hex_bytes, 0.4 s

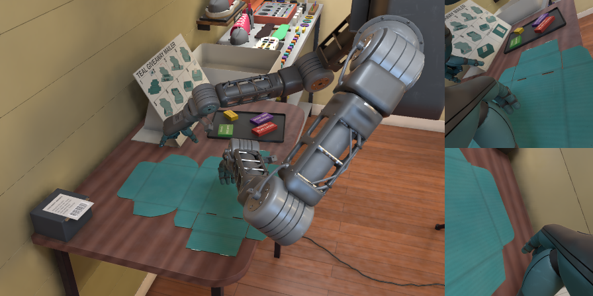R -159 825 1338, 1 90 44, -99 7 -10, 71, tips 15 -11 123, 16 105 124, 6 45 79, -10 39 71. L 26 847 1107, 0 100 1, 28 1 -96, 78, tips 15 0 124, 21 -93 125, 4 -93 125, -12 -94 122. Base. Camera 1741, -1 54 84, 100 2 0

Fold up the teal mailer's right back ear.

8147AE82B7B085273369E7FF89280C80176481A8008007CF8008067E08008008008008008002FF800800800800800800800800800800800800800800800
